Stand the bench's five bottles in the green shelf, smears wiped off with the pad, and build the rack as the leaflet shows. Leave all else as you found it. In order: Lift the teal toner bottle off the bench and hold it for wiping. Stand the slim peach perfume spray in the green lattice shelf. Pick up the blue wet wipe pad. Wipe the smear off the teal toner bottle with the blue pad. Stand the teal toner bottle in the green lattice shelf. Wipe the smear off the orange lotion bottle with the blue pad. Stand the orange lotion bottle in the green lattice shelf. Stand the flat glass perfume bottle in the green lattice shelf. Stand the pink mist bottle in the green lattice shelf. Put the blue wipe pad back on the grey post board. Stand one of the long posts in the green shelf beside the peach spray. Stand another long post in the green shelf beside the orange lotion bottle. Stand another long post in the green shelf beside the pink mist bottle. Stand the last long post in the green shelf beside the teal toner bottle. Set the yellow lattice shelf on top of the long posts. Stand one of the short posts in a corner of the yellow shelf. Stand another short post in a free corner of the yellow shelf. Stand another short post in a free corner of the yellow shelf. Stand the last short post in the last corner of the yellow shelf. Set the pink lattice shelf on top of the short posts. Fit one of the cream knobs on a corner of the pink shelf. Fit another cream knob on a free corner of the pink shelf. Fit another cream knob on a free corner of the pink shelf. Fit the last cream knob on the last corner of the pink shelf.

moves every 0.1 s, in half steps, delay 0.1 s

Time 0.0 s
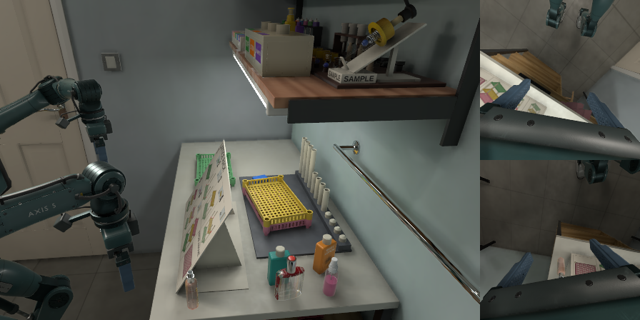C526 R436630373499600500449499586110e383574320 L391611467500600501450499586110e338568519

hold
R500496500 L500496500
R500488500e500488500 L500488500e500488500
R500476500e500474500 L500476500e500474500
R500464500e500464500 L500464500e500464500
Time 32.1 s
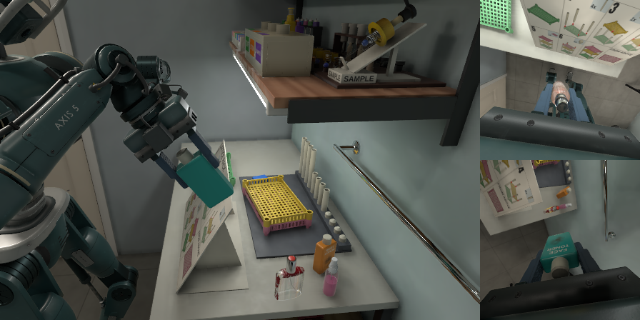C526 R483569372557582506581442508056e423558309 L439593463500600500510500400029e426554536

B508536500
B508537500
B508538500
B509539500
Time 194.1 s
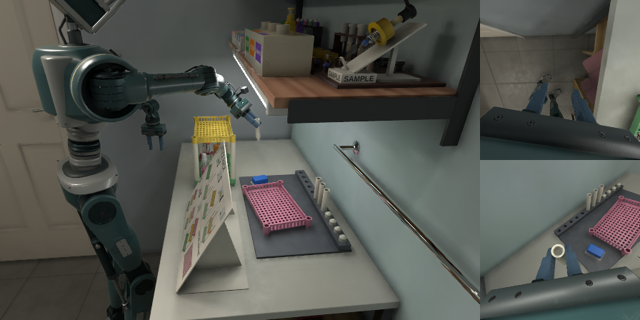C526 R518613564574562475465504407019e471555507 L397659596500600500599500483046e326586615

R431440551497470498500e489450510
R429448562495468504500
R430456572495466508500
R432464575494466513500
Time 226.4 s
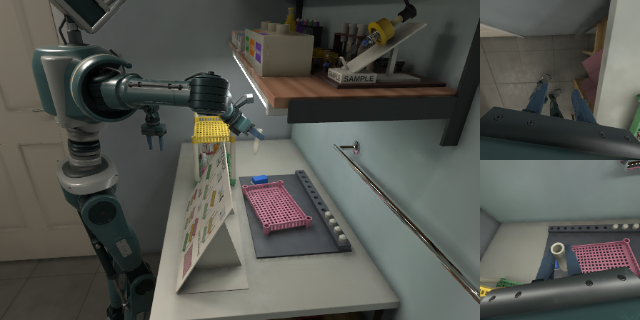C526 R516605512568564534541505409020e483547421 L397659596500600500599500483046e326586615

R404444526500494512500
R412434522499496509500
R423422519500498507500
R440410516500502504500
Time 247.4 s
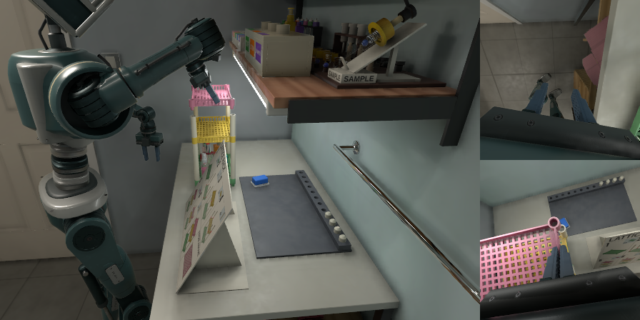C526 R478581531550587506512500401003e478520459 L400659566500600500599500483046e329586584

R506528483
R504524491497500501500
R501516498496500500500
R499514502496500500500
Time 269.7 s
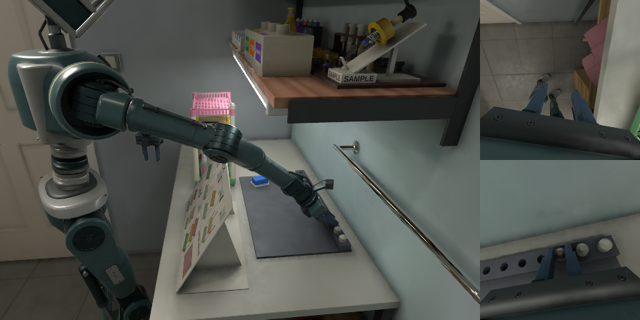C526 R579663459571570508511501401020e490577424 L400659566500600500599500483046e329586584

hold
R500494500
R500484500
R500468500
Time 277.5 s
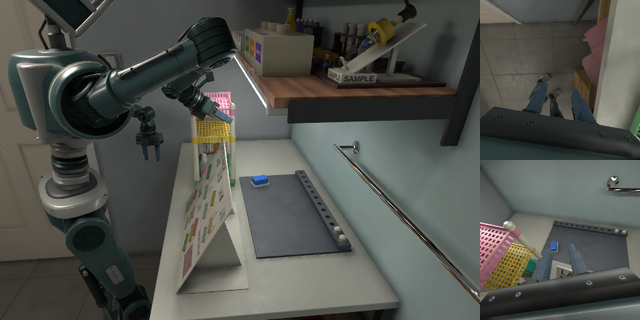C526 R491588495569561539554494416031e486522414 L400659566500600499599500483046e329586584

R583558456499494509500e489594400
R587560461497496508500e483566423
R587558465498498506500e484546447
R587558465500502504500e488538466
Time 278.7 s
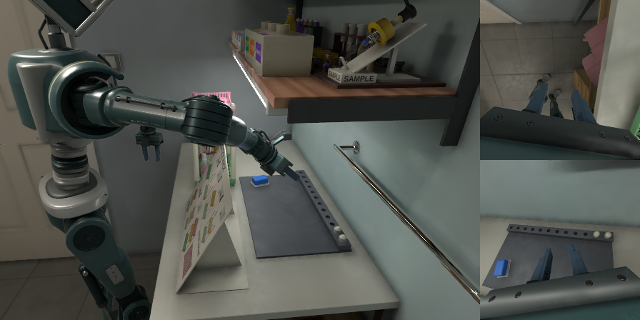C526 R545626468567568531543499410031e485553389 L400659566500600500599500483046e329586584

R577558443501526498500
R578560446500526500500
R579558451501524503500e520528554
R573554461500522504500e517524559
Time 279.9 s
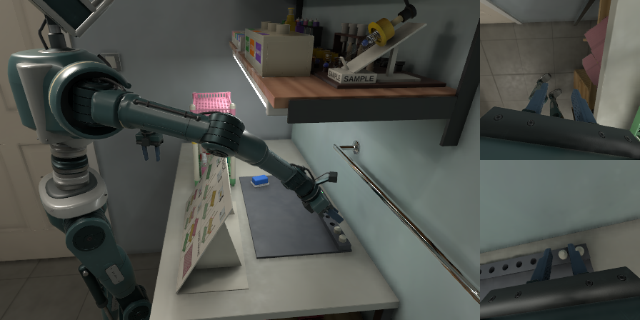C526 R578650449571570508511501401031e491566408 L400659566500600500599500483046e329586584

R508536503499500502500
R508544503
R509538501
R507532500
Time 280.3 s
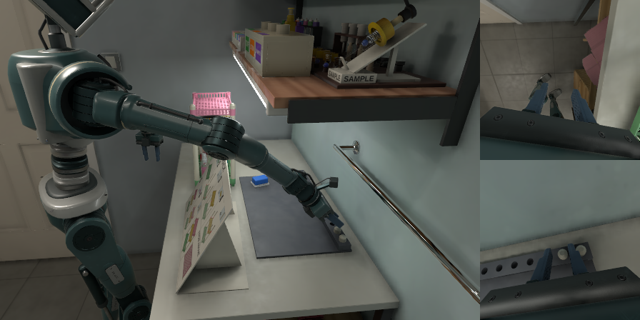C526 R579657449571570508511500401031e490572414 L400659566500600500599500483046e329586584

R506526502
R504518500
R503510499
R501504498
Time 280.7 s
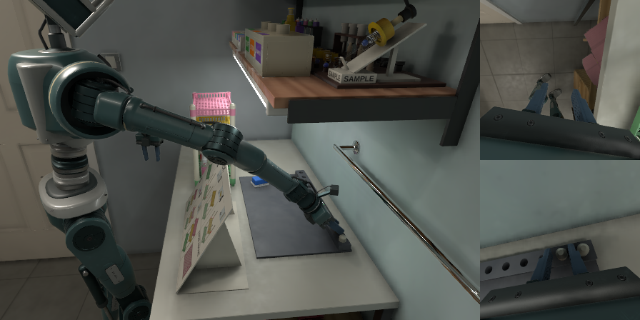C526 R580662449571570508511500401031e490576418 L400659566500600500599500483046e329586584

hold
hold
R500500500500500500469
hold
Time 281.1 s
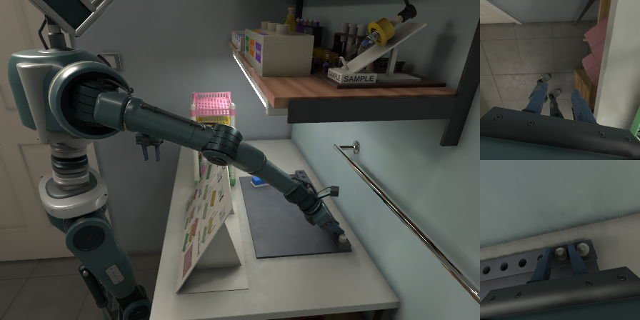C526 R580663449571570508511500401031e490576418 L400659566500600500599500483046e329586584

hold
hold
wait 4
R500492500
R500482500
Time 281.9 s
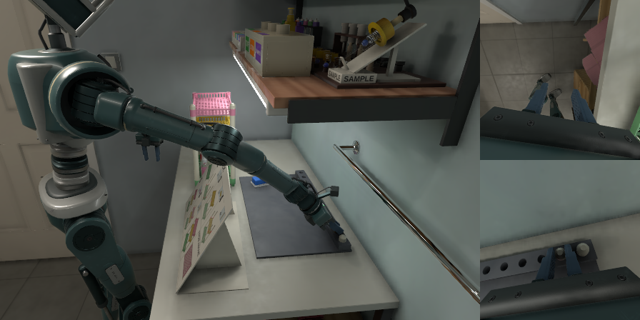C526 R580663449571570508511500401019e490576418 L400659566500600500599500483046e329586584

R500468500
R493460500
R461452506499508509500
R422448509497518515500
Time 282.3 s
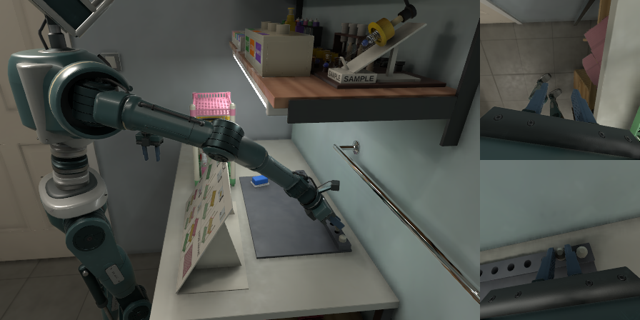C526 R580657449571570508511500401019e491571414 L400659566500600500599500483046e329586584

R403444511498520518500
R401442510497518515500
R402442508496516514500
R404440509497516512500
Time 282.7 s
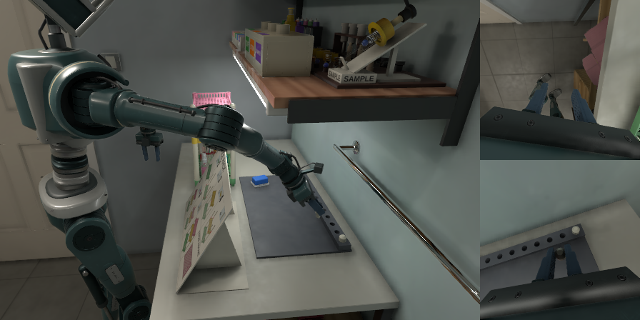C526 R561644451563577498499499400019e490559402 L400659566500600500599500483046e329586584

R405438507497514512500
R406436506496514509500
R407434507496512507500
R407434507496512507500
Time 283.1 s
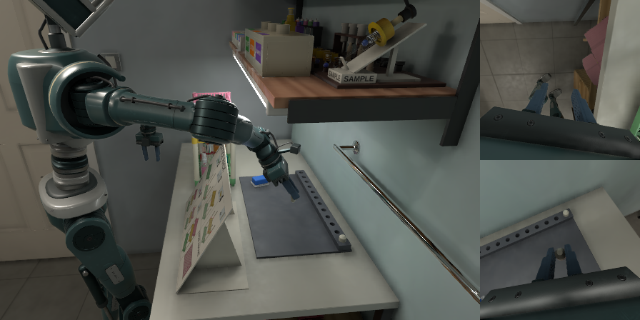C526 R541631452557582490489496401019e487553394 L400659566500600500599500483046e329586584

R409434508496510507500e493474488
R412432507497510505500e496474495
R412430507498508503500e497474498
R412428510498508503500
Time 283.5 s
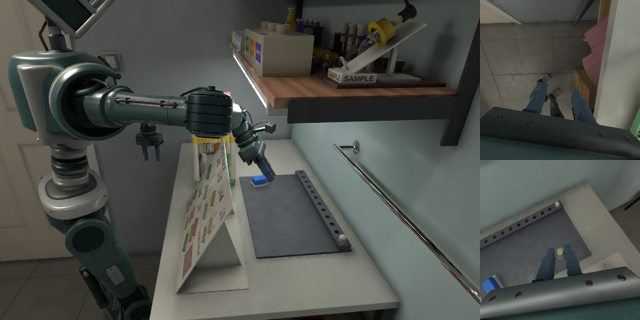C526 R520614454553583484481493402019e485546390 L400659566500600500599500483046e329586585

R412430510498508503500
R413426513498506503500
R416426515496506502500
R418424516497506501500e509456541
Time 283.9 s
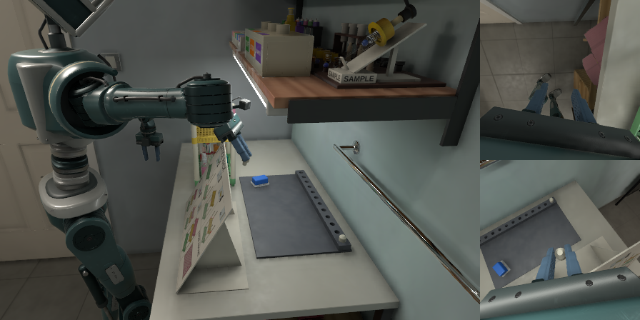C526 R503600455552583481478492403019e486542392 L400659566500600500599500483046e329586584

R420424520e502432544
R420422524500504500500e491406554
R422420528e476388559
R426420533498502499500e461380560
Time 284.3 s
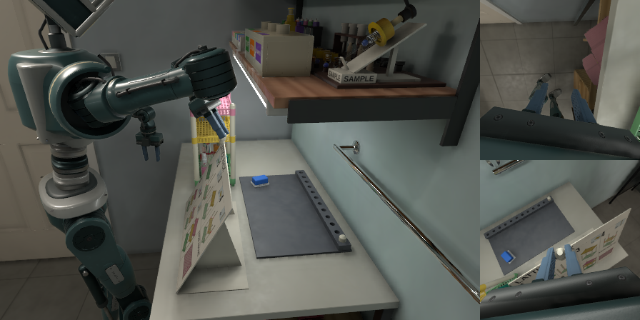C526 R487584459552583479475491404019e486528401 L400659566500600500599500483046e329586584

R432418542e447382561
R442424546500502500500e443400556
R465452532e461440534
R487482513
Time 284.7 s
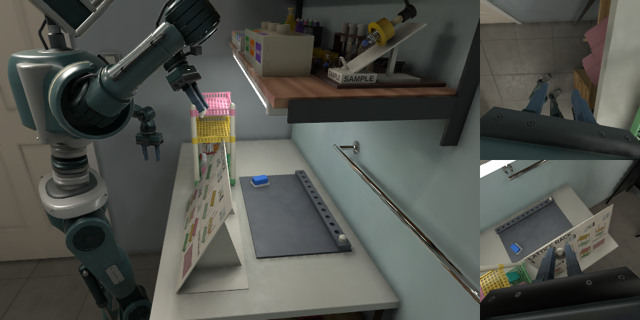C526 R473567466553582477473490404019e476505413 L400659566500600500599500483046e329586584

hold
hold
R487470535501498498500
R475440567500496496500
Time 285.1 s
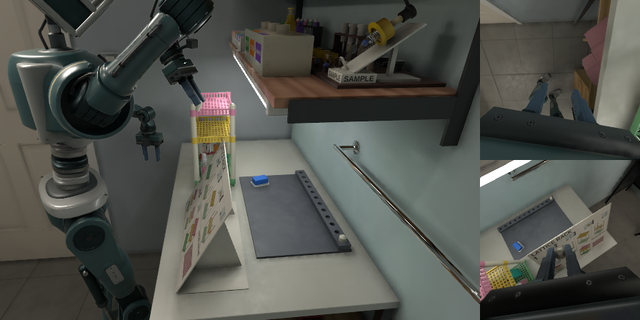C526 R471565468553582477473490404019e474502414 L400659566500600500599500483046e329586584

R476434589501494498500e456452569
R485442597502492501500e449456567
R496452602503490502500e462474570
R503464606503488502500e478492574
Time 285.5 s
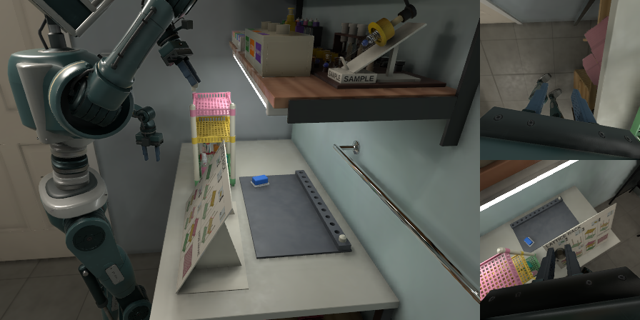C526 R466553485554582479477491403019e466493428 L400659566500600500599500483046e329586584

R507476611502484504500e487504580
R504484615504482505500e487512580
R496490617507480504500e485516578
R492496616507476504500e482520576
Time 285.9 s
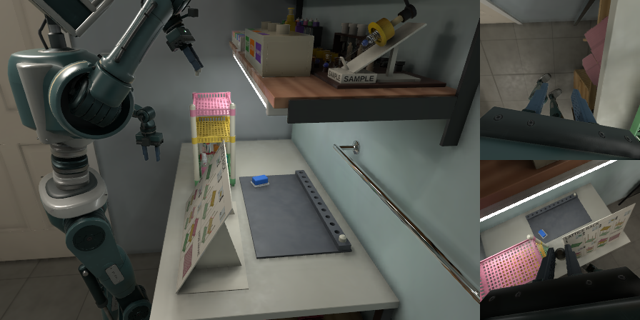C526 R467547509553584486487492401019e462493445 L400659566500600500599500483046e329586584

R487504616508472503500e481524574
R486512617509470501500e480528571
R491520618510466499500
R497526615511464498500
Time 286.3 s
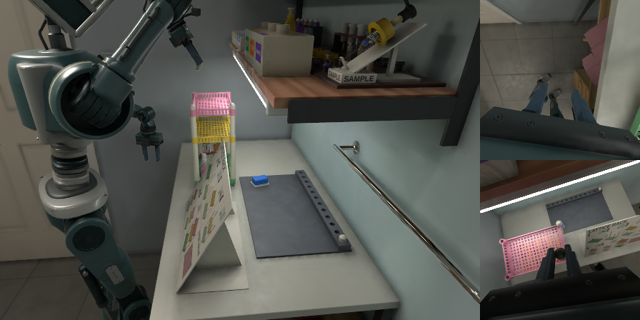C526 R464547534552585500506497400019e457498461 L400659566500600500599500483046e329586584

R508534610510462495500
R516538604510462492500
R525542597511462490500
R533546593511462490500
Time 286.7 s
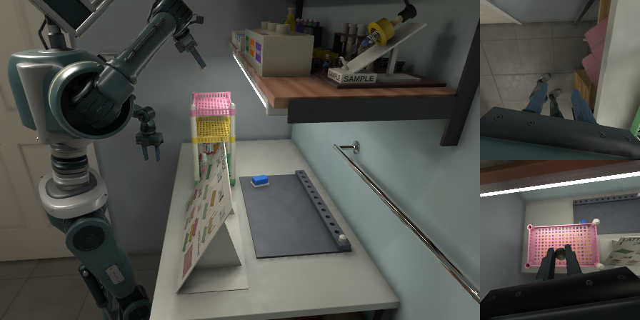C526 R464553557551584520532502405019e456507473 L400659566500600500599500483046e329586584

R542550586509462489500
R548550584509464487500
R554552582507464485500e504556531
R556554579505464484500
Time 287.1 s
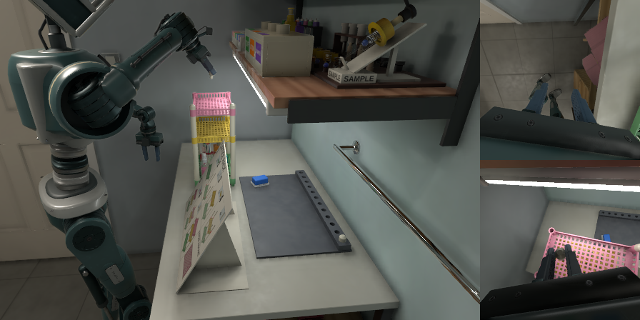C526 R472563576549578539557505418019e458519481 L400659566500600500599500483046e329586584

R555550569504468486500
R551544554503474488500
R539532539502480489500
R524522525503486492500
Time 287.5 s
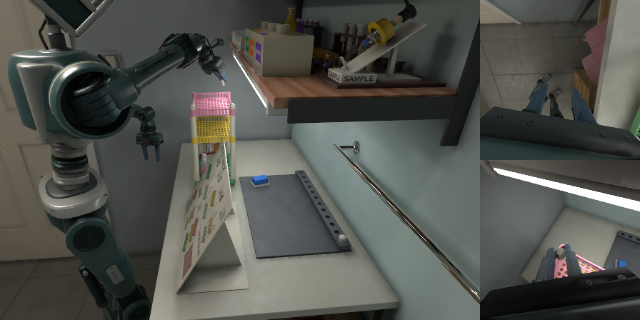C526 R483573591546573552574501433019e456532487 L400659566500600500599500483046e329586584

R513512513
hold
hold
R501500498
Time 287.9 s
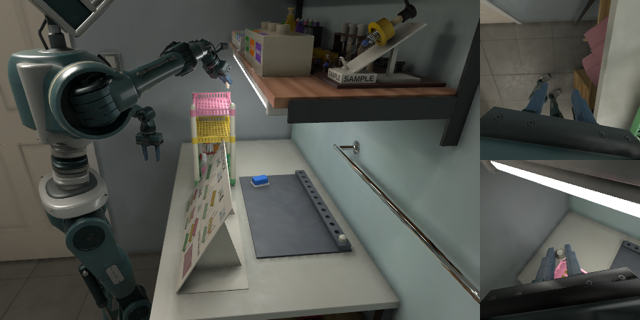C526 R486576595545570555578499438019e455537489 L400659566500600500599500483046e329586584

R501502498
R501512498
R501522498
R500524500
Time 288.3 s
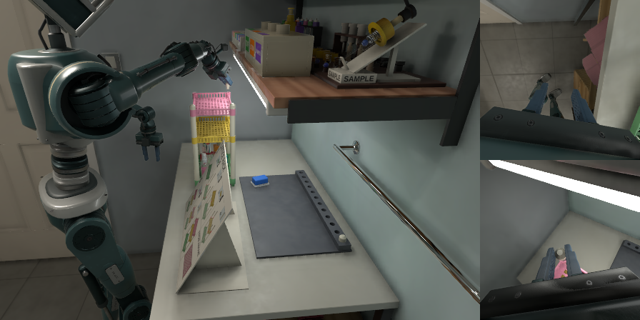C526 R486578595545570555578499438019e456537489 L400659566500600500599500483046e329586584

R500520500
R500520500
R500520500
R498524499
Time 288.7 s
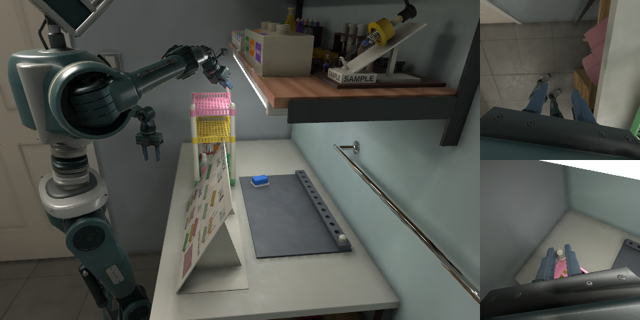C526 R486582595545570556578499438019e457539489 L400659566500600500599500483046e329586584

R498530499
R500532500
R500530500
hold
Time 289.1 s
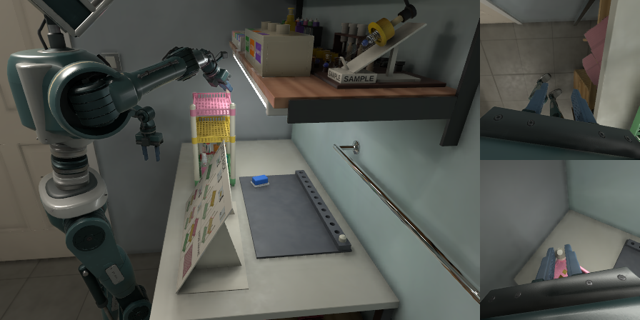C526 R486584595545569557578499438020e457540489 L400659566500600500599500483046e329586584

hold
hold
R500514500
R500504500
R500502500
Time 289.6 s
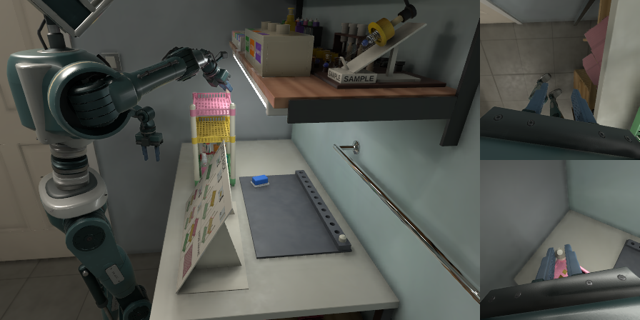C526 R486584595545569556578499438020e457540489 L400659566500600500599500483046e329586584

R500502500499500502515
hold
hold
hold
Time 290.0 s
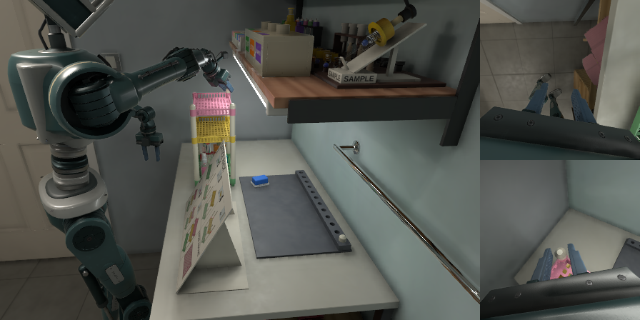C526 R486585595544570556578500438034e457541489 L400659566500600500599500483046e329586584

hold
hold
R498484496e499480497
R494464494
R491440487
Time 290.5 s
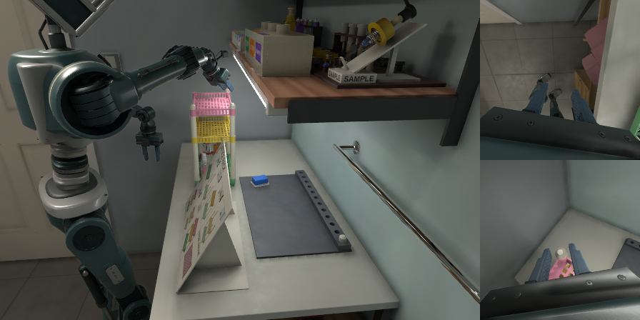C526 R486581594545570556578500438035e457537488 L400659566500600500599500483046e329586584

R489432481498502499496
R492446454500510493500
R492472424502520489500
R499484399503526488500e528422437
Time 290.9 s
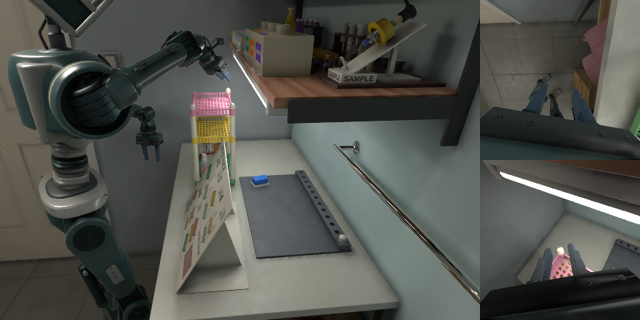C526 R484571587550569553575497434031e460529484 L400659566500600499599500483046e329586584

R501486388504528486500e519426438
R504488383504526486500e515434436
R509492382503524488500e515446436
R517494382502522489500e516454434
